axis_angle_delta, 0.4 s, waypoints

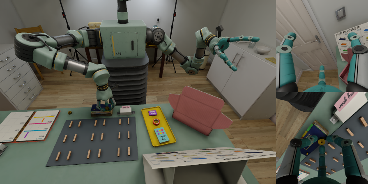R 365 -132 62, 0 0 -100, 99 16 0, 29, tips 0 -23 147, 19 12 147, -19 12 147. L 438 488 394, 98 17 -7, 17 -98 7, 142, tips 0 82 147, 71 -41 147, -71 -41 147. Base. Camera 914 -15 627, -76 10 -64, 12 99 1

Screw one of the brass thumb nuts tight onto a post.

right position: 0.0 0.0 0.0; rotation: 0.00 0.00 1.00 58.9; gripper: 3.0; thumb: 0.0 0.0 0.0; index: 0.0 0.0 0.0; middle: 0.0 0.1 0.0
left position: 0.0 0.0 0.0
base: 0.0 0.0 0.0
